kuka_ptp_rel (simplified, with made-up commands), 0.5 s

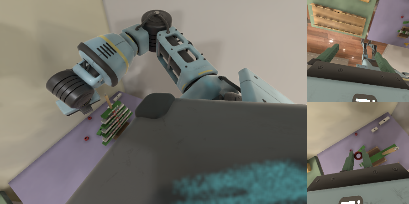R joints 134 40 -114 124 63 -82 -74, 506 -199 305, 60 -19 -78, -31 -95 0, 24. L joints 11 140 36 87 141 -107 26, 371 344 610, 1 0 -100, 0 -100 0, 110. Torso joints 463. Base. Head -63 45. Camera 115 -72 623, 32 -63 -71, -89 -46 0

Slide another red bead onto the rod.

R: PTP_REL {A1 5.98, A2 20.59, A3 1.43, A4 2.34, A5 5.96, A6 9.41, A7 -32.30}
R: GRIP(12.2)
L: PTP_REL {A1 0.00, A2 -0.01, A3 0.00, A4 -0.06, A5 -0.02, A6 -0.03, A7 -0.04}
